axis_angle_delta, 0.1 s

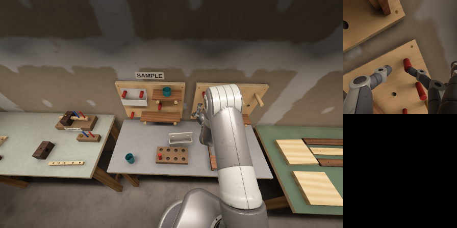R 693 306 379, 90 44 3, 19 -46 87, 42, tips 0 -34 176, 30 124 157, 0 31 177, -30 124 157. Base. Head 28 50. Camera 5 191 1045, 57 30 -77, 47 -88 0

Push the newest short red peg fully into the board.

position: 1.8 1.0 -0.2; rotation: -0.18 0.86 0.48 0.5; gripper: 4.2; thumb: 0.0 0.0 0.0; index: 0.0 0.0 0.0; middle: 0.0 0.1 0.2; ring: 0.0 -0.1 0.0
base: 0.0 0.0 0.0
